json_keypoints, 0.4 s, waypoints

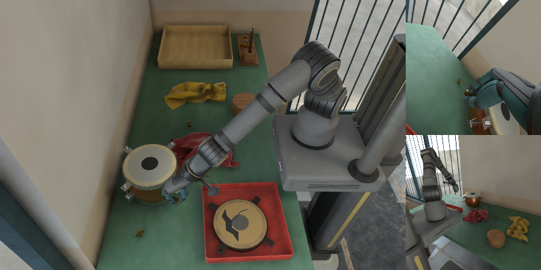R 506 262 177, 0 0 -100, 99 15 0, 6, tips 13 28 104, 18 46 106, 3 47 105. Base. Camera 420 726 945, 1 -69 -73, -100 -1 0
{"arm": {"points": [505.8, 262.2, 297.2, 493.0, 260.4, 177.2, 518.5, 264.2, 177.2], "thumb": [12.9, 28.0, 104.0], "index": [17.7, 45.7, 105.7], "middle": [3.2, 47.2, 104.6]}, "base": [0.0, 0.0, 0.000]}

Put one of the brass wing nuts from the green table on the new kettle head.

{"arm": {"points": [517.5, 178.5, 306.9, 508.7, 174.2, 186.9, 526.9, 182.4, 186.9], "thumb": [14.6, 37.4, 101.1], "index": [17.0, 38.6, 102.9], "middle": [3.4, 44.6, 103.3]}, "base": [0.1, 0.1, 0.000]}
